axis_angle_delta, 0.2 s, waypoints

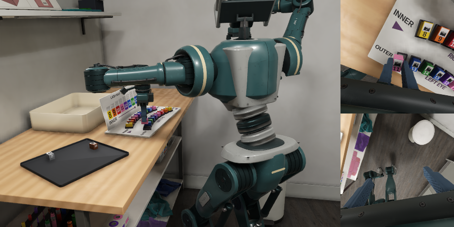R 416 -296 1136, 0 0 -100, 0 -100 0, 110. L 352 280 889, -1 1 -100, 89 -45 -1, 19. Base. Camera -886 776 1314, 85 -43 -29, -46 -89 -4

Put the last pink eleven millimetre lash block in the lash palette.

right position: 0.0 0.0 0.0
left position: 0.7 -1.3 -0.4; rotation: -0.44 -0.83 0.35 0.2; gripper: 1.6
base: 0.0 0.0 0.0
